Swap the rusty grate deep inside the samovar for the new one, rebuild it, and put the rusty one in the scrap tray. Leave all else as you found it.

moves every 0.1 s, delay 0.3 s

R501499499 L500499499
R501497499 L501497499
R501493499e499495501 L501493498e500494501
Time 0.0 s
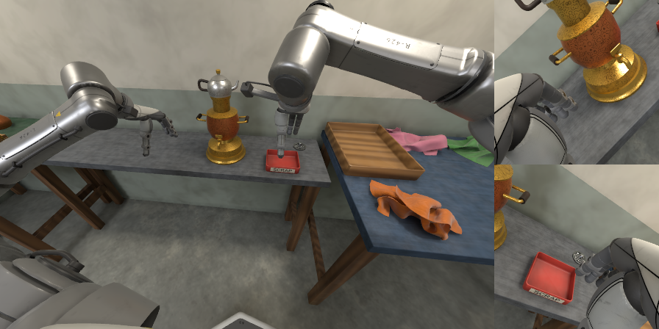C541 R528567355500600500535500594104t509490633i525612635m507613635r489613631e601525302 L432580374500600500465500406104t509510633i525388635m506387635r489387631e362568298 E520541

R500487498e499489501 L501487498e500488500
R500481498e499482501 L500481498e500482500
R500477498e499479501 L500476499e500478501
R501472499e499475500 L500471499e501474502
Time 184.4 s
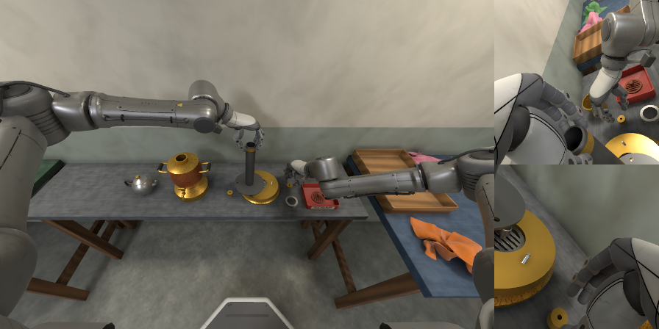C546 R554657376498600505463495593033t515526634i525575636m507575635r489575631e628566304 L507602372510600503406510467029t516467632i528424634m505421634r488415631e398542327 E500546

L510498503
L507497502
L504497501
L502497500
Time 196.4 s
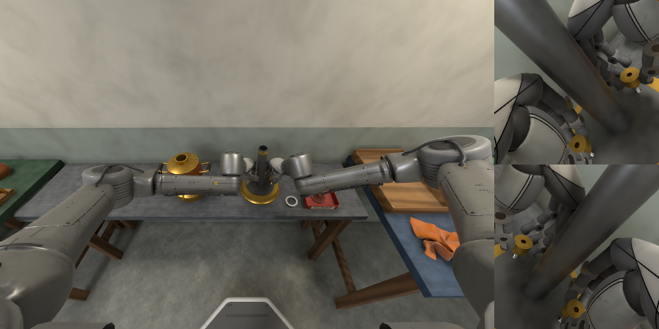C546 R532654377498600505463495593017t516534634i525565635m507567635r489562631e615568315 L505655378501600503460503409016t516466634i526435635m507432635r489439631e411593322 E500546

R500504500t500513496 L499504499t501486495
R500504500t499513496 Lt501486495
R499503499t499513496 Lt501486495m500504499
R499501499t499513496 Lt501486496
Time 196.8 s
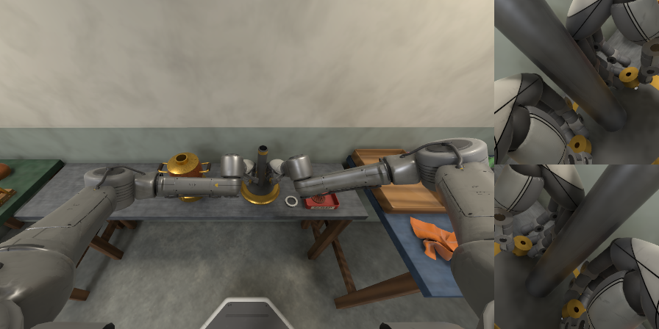C546 R532656377498600505463495593017t516534634i525565635m507567635r489562631e615570315 L505657377501600503459503409016t516466634i525435636m507432635r489439631e412594321 E500546

Rt499513496 Lt501486496
Rt499513496 Lt501486496
Rt499513496 Lt501486496
Rt500507498i499496499m500498499 Lt500493498i499504498m500502499
Rt500501500i500499500m500499500 L499500499500499500500t500499500i500501500m500500501
Rt500499500i500501500m500501500r500501500 Lt500501500i500499500m500499500r500499500
Lm500499500
R500500499499498501500t500499500i500501500m500501500r500502500 L499499499500498499500t500501500i500499500r500498500
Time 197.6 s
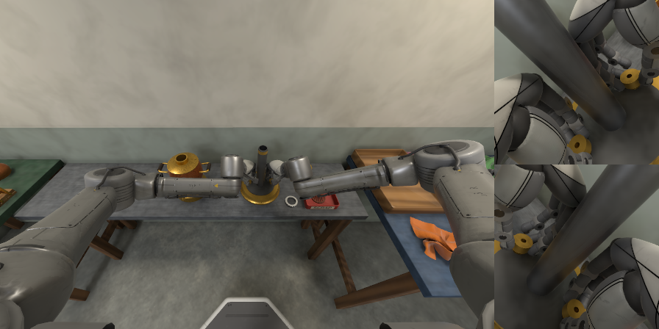C546 R532657377498600505463495593017t516533634i525565635m507567635r489562631e615571315 L505657378501600503460503409017t516467634i525435635m507432635r489439631e411594321 E500546

R501499500497495504500i500501500m500502500r500502500 L499499499499494497500t500501500i500499500m500499500r500498500e501503499
R502500500493491508500t499496500i500506500m500505500r500505500 L499499499499487494500t499505500i500495500m500495500r500494500
R504501501489486512500t499496500i499508500m500506500r500509500e501479504 L498500499498479491500t499505500i499491499r500491500
R503500501488480513500i499506500m500503500r500510500e491465513 L498500499498470487500i500493500m500497500r500490500
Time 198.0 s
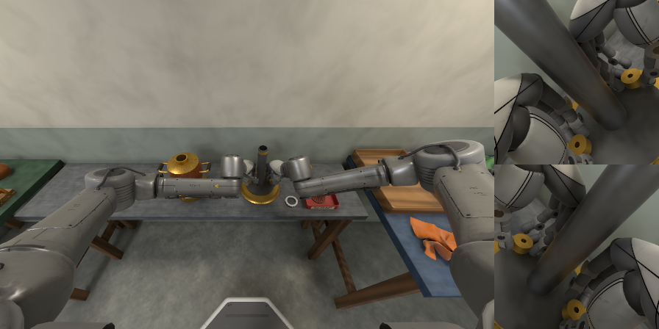C546 R532657377497600504461495592021t515531634i526567636m507569635r489563631e616570315 L505657377502600503462504407020t515468634i525433636m507431636r489438631e411595321 E500546

R502498502490476511500t500499500 L497500498497462484500t500501500i500497500e512533482
R501498502494477506500 L497500497498456486500
R501496503498482502500 L499499497500452491500i500501500e539530488
R501498500500489500500 L502500497501455497500
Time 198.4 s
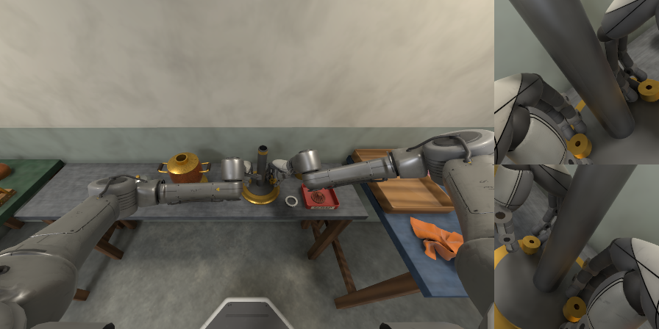C546 R532657377482598488441500581031t515527634i525574636m507574635r489573631e612557319 L505657377516599502496503400031t515473634i525425635m507426636r489428631e413605315 E500546

L503499497501462500500
L503499497500471501500
L502500498500479501500
L500499499500488501500
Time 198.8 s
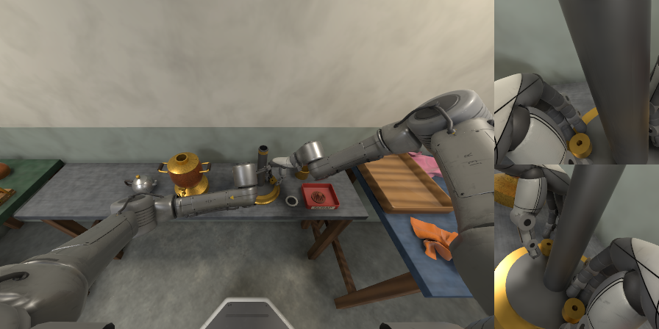C546 R533657377482597481425499566030t515527634i525574636m507573635r489575631e604548325 L505657377523596515556499417031t515473634i525426636m507426636r489426631e430616311 E500546

L499499499501495501500
Le502496503
hold
hold
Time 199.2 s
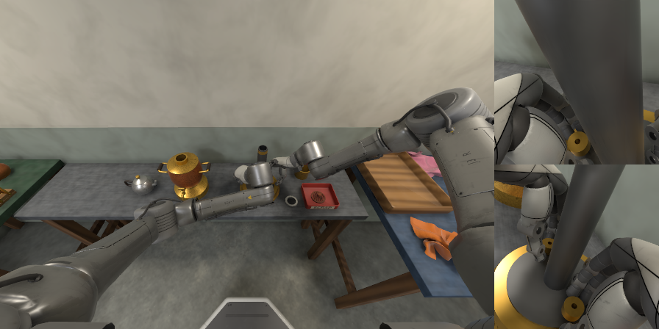C546 R533657377483597481425500566030t515527634i525574636m507573635r489575631e603548325 L505657377518596520575500434030t515473634i525426636m507426636r489426631e437618309 E500546

hold
R499499499499500500500t501504500i500496500m500497500r500497500 L500499499t500497500i500504500m500504500r500503500
R499500499499501500500t501505500i500495500m500496500r500496500 L500499499499501499500t501496500i500506500m500505500r500505500
Rt501505500i500495500m500496500r500496500 Li500506500m500506500
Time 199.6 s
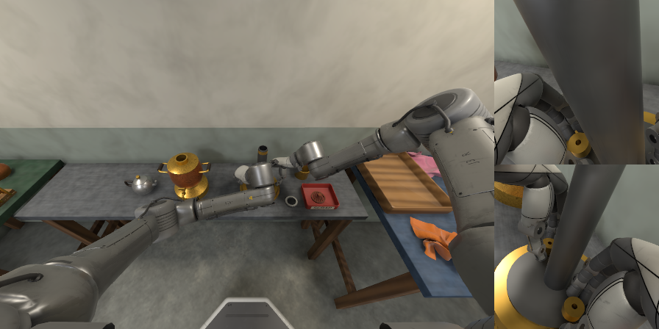C546 R533658377483597481425500566030t515527634i525574636m507573635r489575631e603548325 L505657377517596521576501435030t515473634i525426636m507426636r489426631e437618310 E500546

R499499498t501504500i500494500m500496500r500496500 Lt501496501i500506500m500501500r500505500
Ri500494500m500496500r500496500 Lt500497500i500501499r500505500
Rt500498500i500499499m500498500r500496500 Lt501496500i500500499r500505500
Rt500505498i500497498m500499499r500494500 Lt501495500r500505500
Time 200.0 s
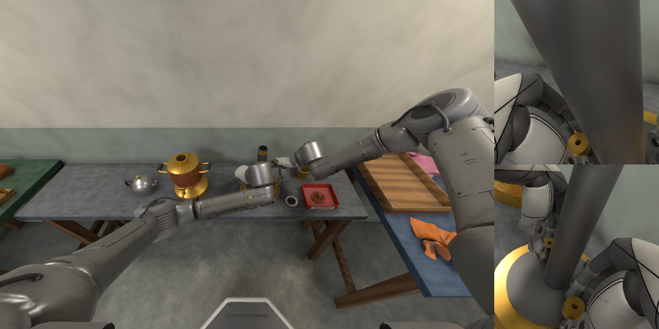C546 R533658377482596480425500567021t516532634i525569636m507569635r489570631e603548325 L505657377518596520575499434022t515469634i525431636m507430636r489431631e437617310 E500546

Rt501511497i499494498m500498499 Lt500498499i499503499m500502499r500502500
Rt501516495i499490497m500496498 Lt500493498i499507499m500504499
R499499499500503500500t501514496 L499499499500503500500t501487496i499510498m499506498
R498500497500516500500t501513496m499495498 L499499499500517500500t501486495i499511497
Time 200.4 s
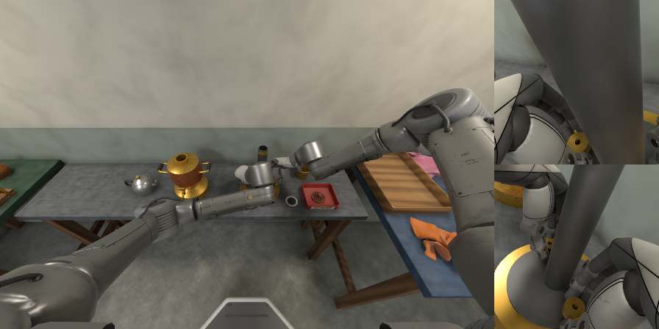C546 R532658377482596480425500567019t516533634i525568635m507569635r489565631e603548325 L505657377518596519575499434020t516466635i525430635m507429636r489437631e437617310 E500546

R498500495500532500500t501513496e547556468 L499499499500532500500t501485496m500506498r500501500e459489504
R501499494500543500500t501514496i499493498 L498499499500543499500t501486496
R501499496501552500500t500512497m500494498e525573465 L497499500500552499500t500487496i498510497e441473506
R500499496501558500500t500511497m500493498e502564478 L497499501500559499500t500487496
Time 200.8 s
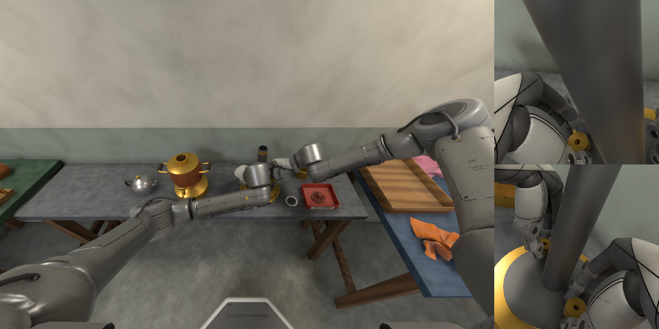C546 R532658377480596482436501577016t516535633i525565635m506568635r489563631e608552323 L505658377520597516564499423016t516464634i526432636m506431635r489437631e434617310 E500546

R499499496501562500500t500510497m500492497e482555492 L497500501500562499500t500487496
R498499496501559500500t500510497i498492497e467545504 L497500501500558498500t500487496
R499499497501548499500t500510497 L498499502500547498500t500487496m500507498
R499498497500538499500t499510497 L499499502499537498500t500487496
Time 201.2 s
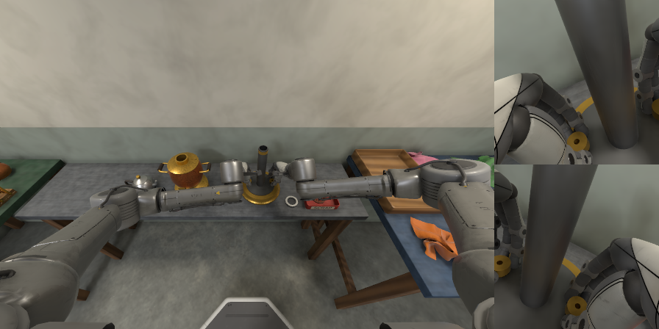C546 R532658376473596500505501600016t516537633i525566635m506571636r489563631e619579309 L505657377525597498495499400016t516464634i525432635m506431635r489438631e412606314 E500546

R500498497500533499500t499510497 L500499501499533499500t500487496
R500499497500527499500t499510497e471515507 L500498502500527499500t500487496m500506498e519448526
R500499497500515499500t499510497 L500498501501514500500t500487496
R501498497500506499500t499510497 Lt500486495
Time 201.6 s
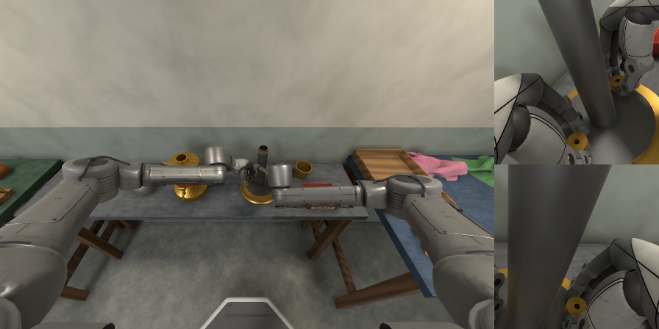C546 R532658377480596518568501573016t516536633i525566635m506570635r489563631e604596311 L505658377520596481431500428016t516464634i525433635m506431635r489438631e406580325 E500546

Rt499510497 Lt500486495
Rt499510497 L499499500500500500500t500486495
Rt499510497 Lt500486496m500505499
Rt499510497 Lt500486496
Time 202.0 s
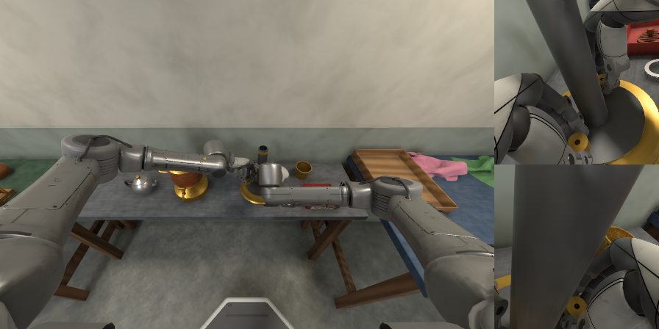C546 R532658377483596520578500563016t516536633i525566635m506570635r489563631e600598312 L505658377517596479422500437016t516465634i525433635m506432635r489438631e408573328 E500546

Rt499510497 Lt499486496
Rt499506498i499495498m500496498 Lt500492498i499506499m500503499
R500498497500499500500t500501500i500499500m500499500 L499498499t500499500i500501500m500501500
R500498497500498500500t500499500i500501500m500501500r500501500 L499498498500498501500t500501500i500499500m500499500r500499500
R500499497500498500500 L499499498500497500500
R501499498500493500500t500499500i500500499m500501500r500502500 L499500498500492500500t500501499i500500499m500499499r500498500
R501499499500480500500t500499500i500500499r500502500 L500500497499481500500t500501500i500500499r500498500
